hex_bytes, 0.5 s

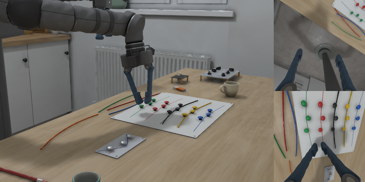R 25 310 1020, 17 98 -14, 90 -21 -38, 13. L -140 132 1396, 0 100 0, -19 0 -98, 124. Camera 1165, 0 26 96, 100 -1 0

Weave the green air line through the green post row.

86E29374B9CE89680CE52800800800800800800000
